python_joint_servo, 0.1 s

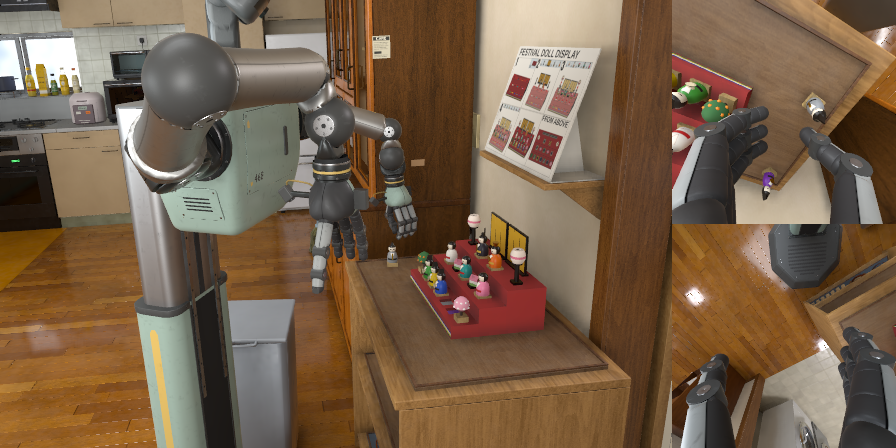R joints 121 48 -95 144 -84 27 97, 336 -185 369, 0 0 -100, 0 100 0, 126, tips 0 -75 145, 23 74 147, 0 74 147, -23 74 147. L joints 87 117 -107 102 -65 -3 33, 213 664 145, 9 3 -100, -76 65 -5, 36, tips 0 28 145, 23 -26 147, 0 -27 146, -23 -26 147. Torso joints 780. Base. Camera 675 -1021 727, -35 88 -30, 93 36 -4
right.servo_j([2.116, 0.836, -1.658, 2.514, -1.458, 0.472, 1.688])
right.gripper.move(0.126)
right.move_thumb(0.000, -0.075, 0.145)
right.move_index(0.023, 0.074, 0.147)
right.move_middle(0.000, 0.074, 0.147)
right.move_ring(-0.023, 0.074, 0.147)
left.servo_j([1.522, 2.050, -1.876, 1.779, -1.128, -0.052, 0.576])
left.gripper.move(0.036)
left.move_thumb(0.000, 0.028, 0.145)
left.move_index(0.023, -0.026, 0.147)
left.move_middle(0.000, -0.027, 0.146)
left.move_ring(-0.023, -0.026, 0.147)
torso.move(0.780)
base.move(0.000, 0.000, 0.000)

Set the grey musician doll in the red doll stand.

right.servo_j([2.116, 0.836, -1.659, 2.512, -1.459, 0.472, 1.687])
left.servo_j([1.523, 2.080, -1.925, 1.697, -1.067, -0.046, 0.642])
left.gripper.move(0.037)
left.move_index(0.023, -0.027, 0.147)
